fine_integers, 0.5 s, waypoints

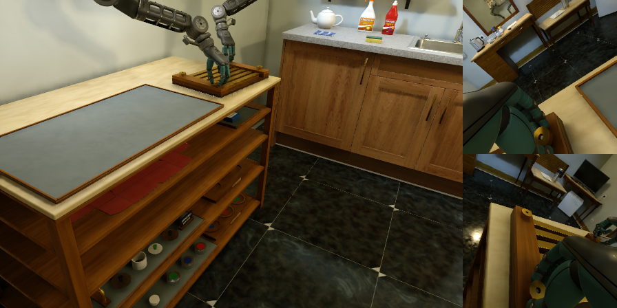R 266 -180 880, 1 0 -100, -98 21 -1, 23, tips 15 24 124, 24 62 125, 6 62 125, -10 40 66. L -19 81 880, -1 -1 -100, 89 45 -1, 24, tips 15 -24 124, 24 -61 126, 6 -63 125, -10 -40 66. Base. Camera -1090 826 1295, 68 -53 -50, -59 -80 5
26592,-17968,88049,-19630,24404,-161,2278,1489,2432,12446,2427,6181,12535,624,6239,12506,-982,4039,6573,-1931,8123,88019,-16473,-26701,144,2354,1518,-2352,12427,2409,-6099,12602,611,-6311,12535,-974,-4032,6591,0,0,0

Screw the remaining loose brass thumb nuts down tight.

26592,-17968,88049,-16747,26480,-184,477,1789,5632,11246,2139,4561,11914,558,4701,11790,-981,4042,6042,-1811,8217,88005,-19544,-24563,1,601,1692,-4895,11682,2200,-4898,12099,579,-4846,12019,-974,-4038,6059,3,0,2
